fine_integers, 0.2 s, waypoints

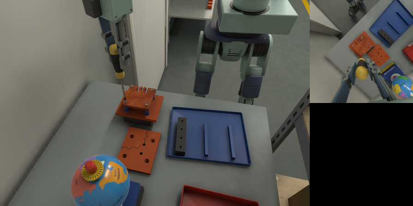R 473 -412 267, 1 -1 -100, 55 84 0, 32. Base. Camera 902 -241 589, -65 -12 -75, -15 99 -3
47299,-41210,26730,8928,30019,-58,3163,0,0,0

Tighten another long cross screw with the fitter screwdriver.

47299,-41210,26830,7477,30412,-50,2301,-8,-1,0
